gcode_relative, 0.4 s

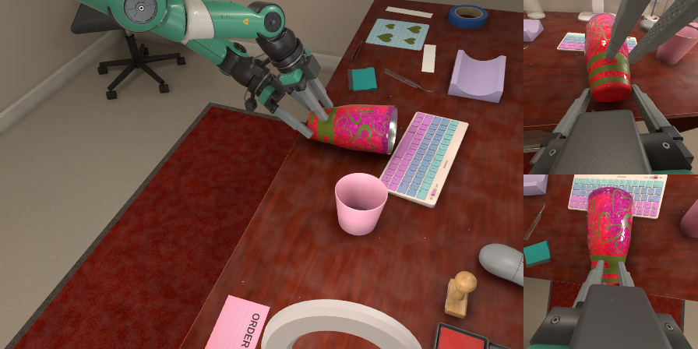R 460 108 99, 47 12 -87, -16 -96 -22, 26. L 435 131 37, 84 -26 -48, -23 -96 14, 76. Base. Camera 538 -650 675, -21 67 -71, 97 23 -7

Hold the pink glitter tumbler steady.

T1 G91 G1 X2.0 Y-3.4 Z-1.4 A2.5 B-0.5 C1.3 S25.7
T2 G91 G1 X2.1 Y-0.6 Z-0.8 A0.0 B0.0 C1.4 S80.0
